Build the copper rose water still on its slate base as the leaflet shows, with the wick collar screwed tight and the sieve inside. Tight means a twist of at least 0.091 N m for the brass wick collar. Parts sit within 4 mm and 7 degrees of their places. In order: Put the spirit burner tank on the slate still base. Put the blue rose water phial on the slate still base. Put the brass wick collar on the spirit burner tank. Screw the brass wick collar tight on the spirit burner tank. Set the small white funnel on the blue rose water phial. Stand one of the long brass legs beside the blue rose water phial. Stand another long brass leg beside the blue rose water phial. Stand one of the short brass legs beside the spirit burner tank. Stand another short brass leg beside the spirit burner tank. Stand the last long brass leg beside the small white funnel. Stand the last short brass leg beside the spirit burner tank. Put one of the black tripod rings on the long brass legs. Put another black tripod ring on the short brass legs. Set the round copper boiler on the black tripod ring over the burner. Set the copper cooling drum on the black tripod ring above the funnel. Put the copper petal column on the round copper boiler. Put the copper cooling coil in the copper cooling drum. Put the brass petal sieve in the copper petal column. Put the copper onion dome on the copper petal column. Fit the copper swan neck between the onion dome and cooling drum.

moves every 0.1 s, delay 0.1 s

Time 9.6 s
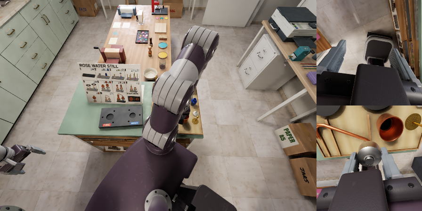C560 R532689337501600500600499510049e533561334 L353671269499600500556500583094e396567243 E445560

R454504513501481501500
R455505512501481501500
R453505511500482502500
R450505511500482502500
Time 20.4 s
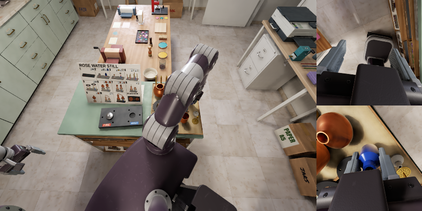C560 R559703377506599509585500448041e542581347 L352671269499600500556500583094e396567243 E445560

R448494487500489501500
R448497487500487501500
R448497487500486501500
R447496487500485500500e468491510 Le500501500
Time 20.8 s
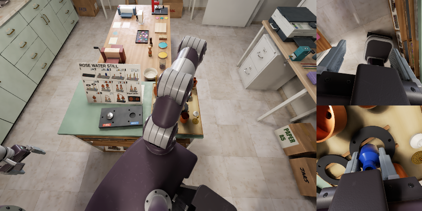C560 R541701372504599510592500462041e533577348 L353671269499600500556500583094e396567243 E445560

R446495487500484500500e465491512 Le500502500
R447496488500484501500
R447497488500483501500
R449498487500482501500
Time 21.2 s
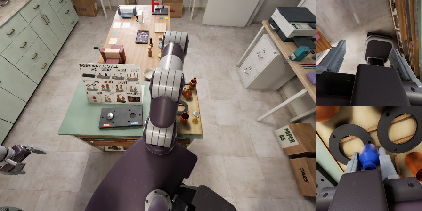C560 R518701367502599511599499484041e518574352 L353672269499600500556500583094e397568243 E445560

R450499487500481501500
R452499488500481501500
R453500488500482501500
R453501488500482501500
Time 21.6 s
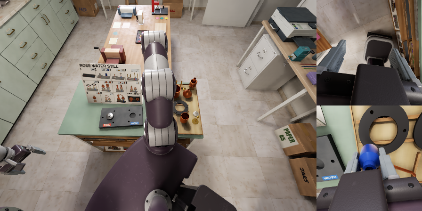C560 R497700361500599511599499512041e500573351 L353672269499600500556500583094e397568243 E445560

R453502488500481501500
R454502489500481501500
R454502489500481501500
R452503488499482501500
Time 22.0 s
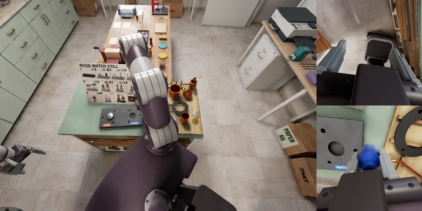C560 R477702357497599510592499538041e483575348 L353672269499600500556500583094e397567243 E445560

R453503488499483501500
R462505490500486501500
R474508493500491501500
R487505497500495501500
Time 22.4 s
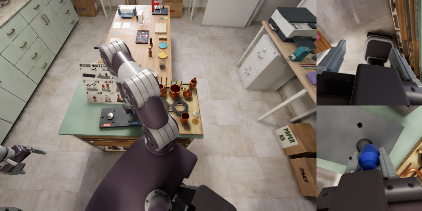C560 R459704352495599509582499558041e468577341 L353672269499600500556500583094e397567243 E445560

R497501499
hold
hold
R500503501
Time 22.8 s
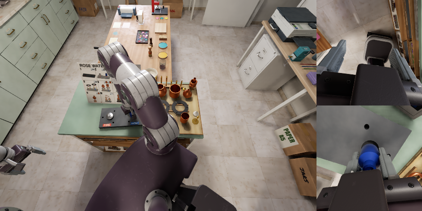C560 R457705352494599508580500560041e466578341 L353672269499600500556500583094e397567243 E445560

R500507502
R500509501
R501510499
R500510499
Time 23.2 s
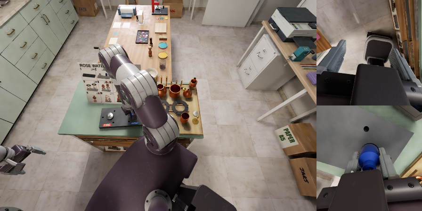C560 R457709352494599508580500560041e465581342 L353672269499600500556500583094e397567243 E445560

R500509499
R501504499
hold
hold
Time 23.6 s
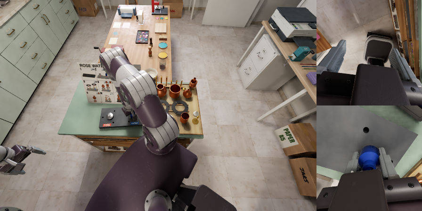C560 R457712352494599508580500560041e464585343 L353672269499600500556500583094e397567243 E445560

hold
R500500500500500500514
hold
hold
R501499499
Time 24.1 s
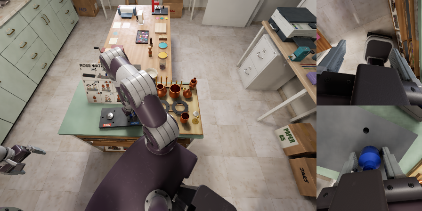C560 R457712352494599508580500560055e464585343 L353672269499600500556500583094e397567243 E445560

hold
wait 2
R500487499
R501473500
R506461502500501500500
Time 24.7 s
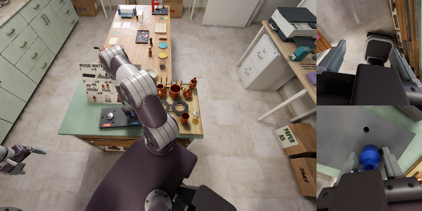C560 R457708352494599508580500560055e465583342 L353672269500600500556500583094e397567243 E445560

R513458506
R527469515500501499500
R539484523500502498500
R545492528499502497500
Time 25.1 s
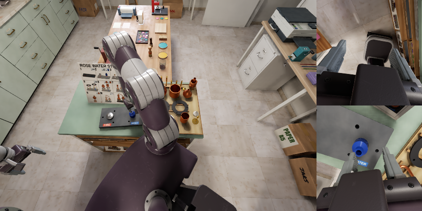C560 R465694357494599509581499559055e473569341 L353672269500600501556500583094e397567244 E445560

R547494529499501497479
R548494529499501498500
R547492529499501499500
R546493529499500499500
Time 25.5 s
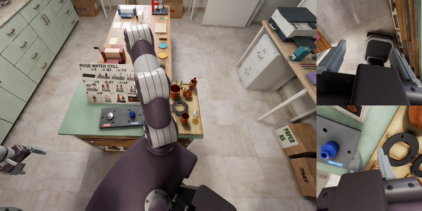C560 R484692369498600507582497558034e488567347 L353672269500600500556500583094e397568243 E445560

R547494528499499498500
R548496527499498498500
R547497527499498498500
R546498527499497498500
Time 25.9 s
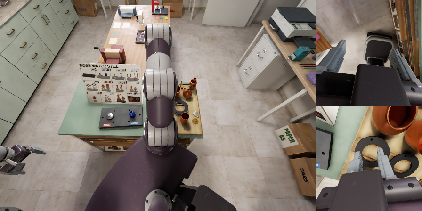C560 R503690382499600505580498559034e503568351 L353672269499600500556500583094e397568243 E445560

R547498527500496498500
R547498527500495499500
R546499527499494499500
R546499526499493499500
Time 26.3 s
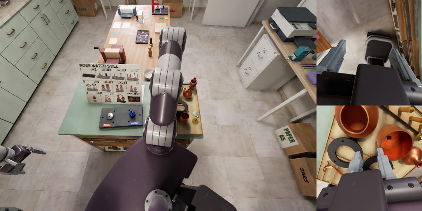C560 R523690394499600504576498565034e516572354 L353672269499600500556500583094e397568243 E445560

R546499527499493499500
R546500527499492499500
R546501527500491499500
R544507525500491499500
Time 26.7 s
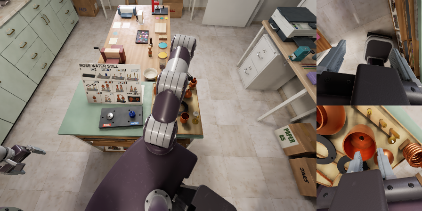C560 R544690407500600501567500574034e529585358 L353672269499600500556500583094e396568243 E445560

R538515521500491499500
R525521513
R512522506
R503514501
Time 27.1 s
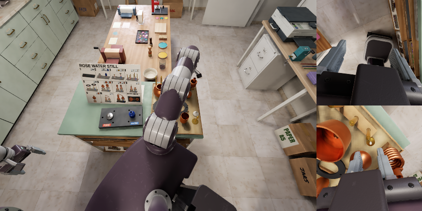C560 R555697414500600500561500579034e534597360 L352672269499600500556500583094e396568243 E445560

hold
R500499499500500500500
hold
hold
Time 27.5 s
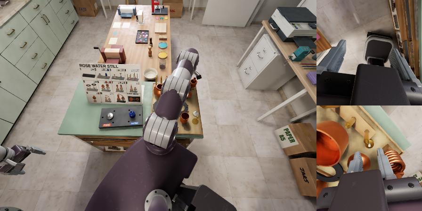C560 R555700414500600500561500579034e535602361 L353672269499600500556500583094e396568243 E445560

R501508498501499500500
R501517498
R500521498
R500521499
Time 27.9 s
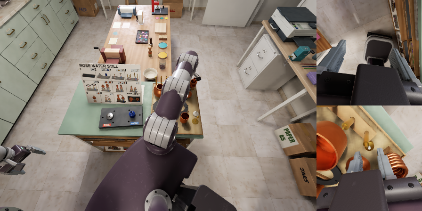C560 R555705414500600500560500580034e535605361 L353672269499600500556500583094e396568243 E445560

R500520499
R500519499
R500516499
R500512499
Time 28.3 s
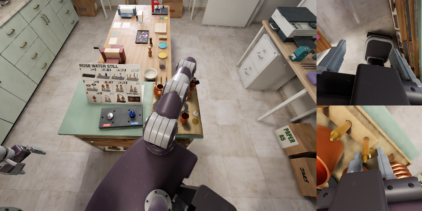C560 R555714414500600500560500580034e535614361 L353672269499600500556500583094e396568243 E445560

R501506499
hold
hold
R500499498501500500466
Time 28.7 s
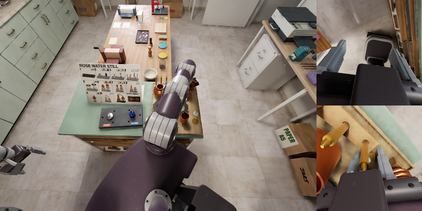C560 R555717414500600501560500580034e535618361 L353672269499600500556500583094e396568243 E445560

hold
R500498499500500500500
hold
hold
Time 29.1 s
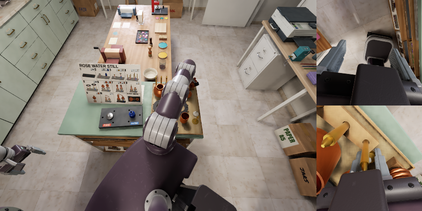C560 R555717414500600501560499580025e535618361 L353672269499600500556500583094e396568243 E445560

hold
R500485498
R500471498
R500457498
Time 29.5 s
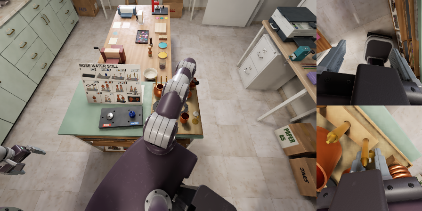C560 R555713414500600501560499580025e535615361 L352672269499600500556500583094e396568242 E445560

R498449497
R488450493499498500500
R476458487499495500500
R464475481499493500500
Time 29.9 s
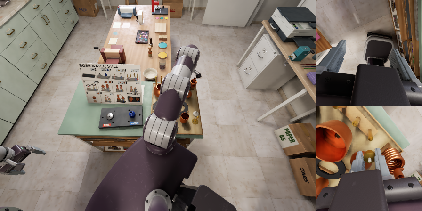C560 R552693413501600502558498581025e533595360 L352672269499600500556500583094e396568243 E445560

R454490477499491501500
R450497475499490501500
R450497475499489501500
R451497475499488501500
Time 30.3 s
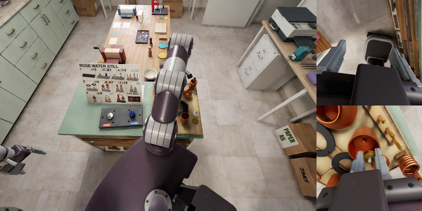C560 R533689403501600501547499588025e524580358 L353672269499600500556500583094e397568243 E445560

R451498474500487500500
R451499474500486500500
R450499475499486501500
R450499476499485501500e469490497 Le500502500
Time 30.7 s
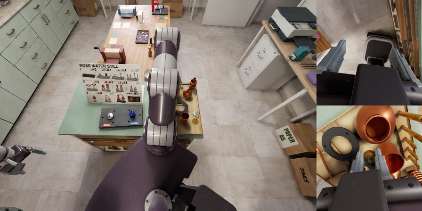C560 R511689393501600502529498596025e511573355 L353672269499600500556500583094e397568243 E445560

R450500475500484501500e467492496
R451501475500484501500e468495493
R451502476500484501500e466499492
R450503476500483501500e464501492
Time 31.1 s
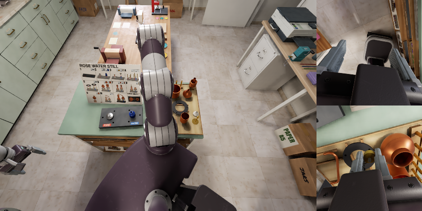C560 R487689382501600502503498600025e493569351 L353672269499600500556500583094e397568243 E445560

R451505475499482501500e464503492
R451507475499482500500e464504490
R451507475500483500500e464506489
R450507475500482501500e464507487
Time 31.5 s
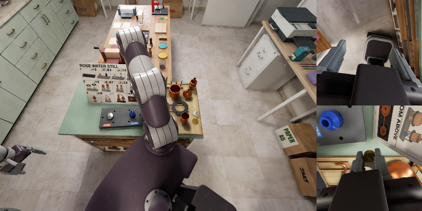C560 R469692373501600501480499598025e482569348 L353672269499600500556500583094e397568243 E445560

R451508476499482501500e464509486
R451508476499483501500e466511486
R451508476500483501500e466510483
R451507476500483501500e467511482
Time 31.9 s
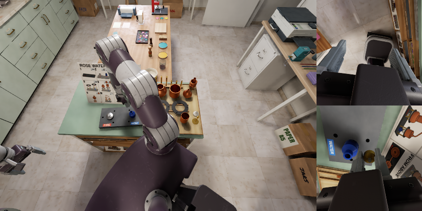C560 R447695362501600501455500589025e466573342 L353672269499600500556500583094e397568243 E445560

R451507477500483501500
R451508477500484501500
R453508477500486501500
R463509482500489501500
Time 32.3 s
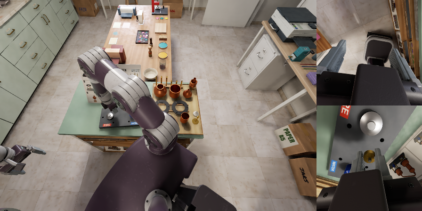C560 R426699352501600501435499576025e452578333 L353672269499600500556500583094e398568243 E445560

R475510487499493501500
R488507494499496501500
R497502498
hold
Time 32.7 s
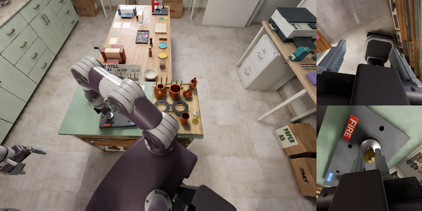C560 R417703348500600501428500570025e446584329 L353672269499600500556500583094e398568243 E445560

hold
hold
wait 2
R501499501
hold
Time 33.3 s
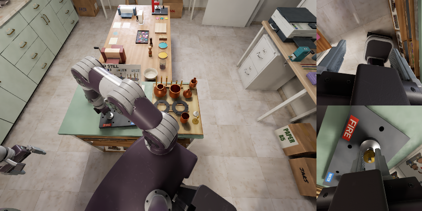C560 R417703348500600501428500570025e446584329 L353672269500600500556500583094e398568243 E445560

hold
hold
R501504499500500501500
R501508499
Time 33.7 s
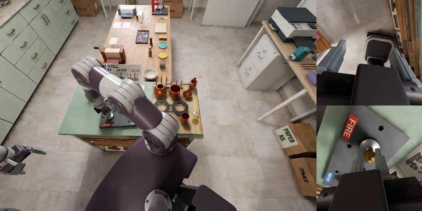C560 R417703348500600501428500570025e446584329 L353672269499600500556500583094e398568243 E445560

R501508499
R500506499
R500505500
R501504500
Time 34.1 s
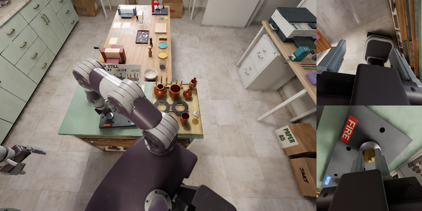C560 R417706348499600500428499570025e445587329 L353672269499600500556500583094e398568243 E445560

hold
R501501499
hold
hold
R501501500500522500500
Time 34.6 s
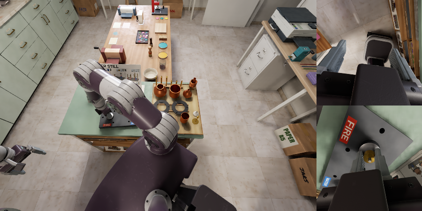C560 R417707348499600500428499570025e445588330 L353672269499600500556500583094e397568243 E445560

R501501500500544500500
R501501500500551500500
R501501500499551500500
R501501500499552501500
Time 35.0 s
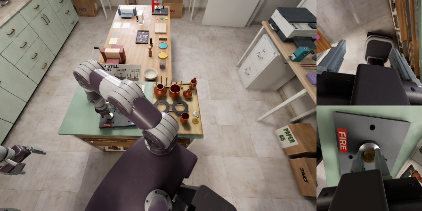C560 R417707349499600501471499596025e445588330 L353672269499600500556500583094e398568243 E445560

R501501500500553501500
R501501500500553500500
R502501500499552500500
R502501500499552500500
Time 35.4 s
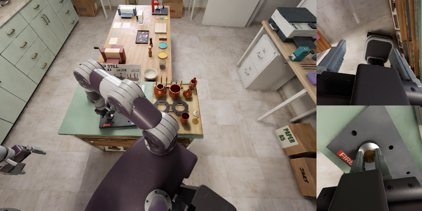C560 R417707349499600501555500583025e445588330 L353672269499600500556500583094e397568243 E445560

R502501500499553500500
R502501500499552500500
R502501500500552500500
R503501499500552500500
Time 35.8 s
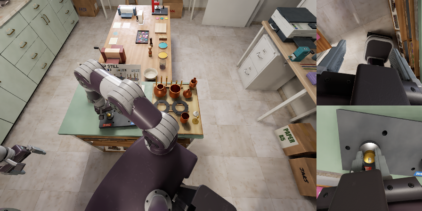C560 R417707349499600500596501530025e445588330 L353672269499600500556500583094e398568243 E445560

R503501499500552501500
R503501499499553501500
R502501499499553500500
R502502499499553500500
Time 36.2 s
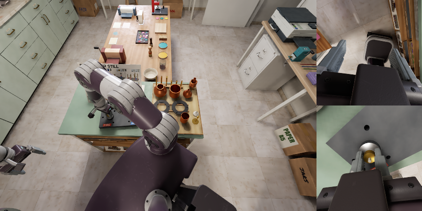C560 R418707349499600500584501445025e446588330 L353672269500600500556500583094e398568243 E445560

R502501498500552500500
R502501498500552500500
R502501498500552500500
R502501498499553500500
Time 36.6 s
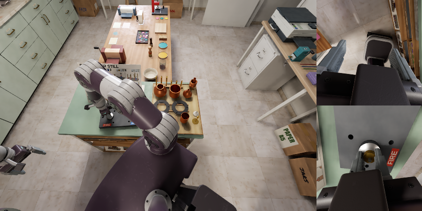C560 R418707349499600500531501405025e446588330 L353672269499600500556500583094e398568243 E445560

R502501498499549500500
R502501499500530500500
R502500499500512500515
R502500499500502500512
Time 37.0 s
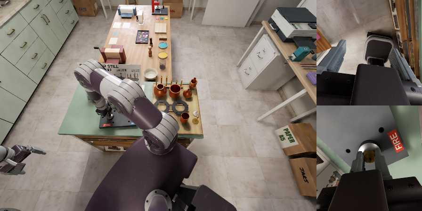C560 R418707349499600501468500405025e446588330 L353672269499600500556500583094e398568243 E445560

R501500499500500500500
R501499499
R501498499500499500500
R500498500500492500500
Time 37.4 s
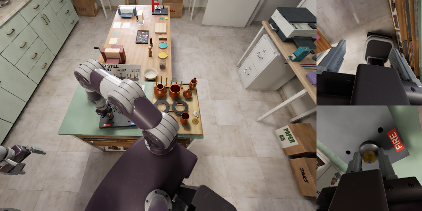C560 R418708348499600500466500406037e446588330 L353672269499600500556500583094e398568243 E445560

R499499500500483500500
R500499500500467500500
R500499500500453500500
R500499500500446500500
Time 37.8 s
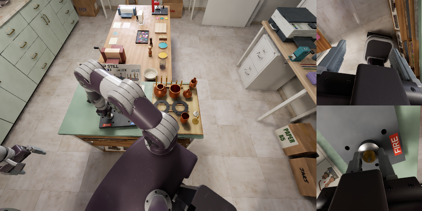C560 R418707348499600500493500400037e446588330 L353672269499600500556500583094e398568243 E445560

R501499499501445500500
R501499499501445500500
R501499499500445500500
R501499500500445500500
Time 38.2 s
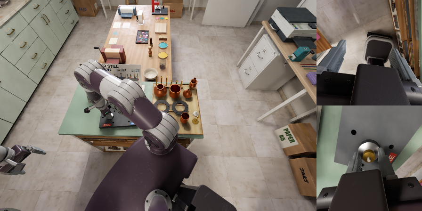C560 R418707348499600501568501427037e446588330 L353672269499600500556500583094e398568243 E445560

R501499500500444500500
R501499500500446500500
R501499499500445500500e497500502 Le499502501
R501499499500445500500
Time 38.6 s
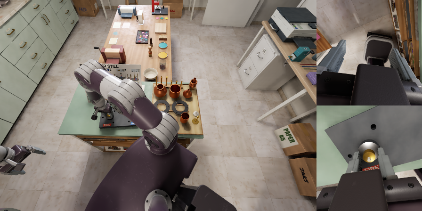C560 R418707349499600500600501501037e446588330 L353672269499600500556500583094e398568243 E445560

R501500500500445500500
R501500500501446500500
R501499499501445500500
R501499499500445500500
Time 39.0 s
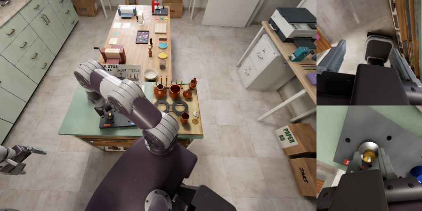C560 R418708349499600500567500574037e445588330 L353672269499600500556500583094e398568243 E445560

R501499499500445500500
R501499500500445500500
R500499500501445500500
R500499500501445500500
